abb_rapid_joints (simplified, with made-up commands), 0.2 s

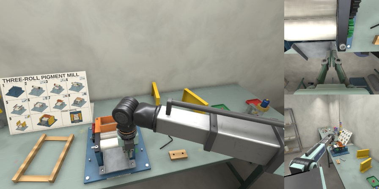R joints 32 88 116 116 1 -88 57, 637 -372 107, 2 0 -100, -100 -1 -2, 2. Torso joints 715. Base. Camera 666 -21 648, -19 -79 -58, -98 22 1
MoveAbsJ [32.5,88.3,116.2,116.2,0.5,-87.6,57.1], v10, fine, tool0;
g_MoveTo 2.3;
Set_torso [715.0];
Set_base [0.0,0.0,0.0];

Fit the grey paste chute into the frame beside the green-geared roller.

MoveAbsJ [32.5,87.8,116.2,116.2,0.5,-87.1,57.2], v30, fine, tool0;
g_MoveTo 0.0;
Set_base [0.1,0.0,0.0];
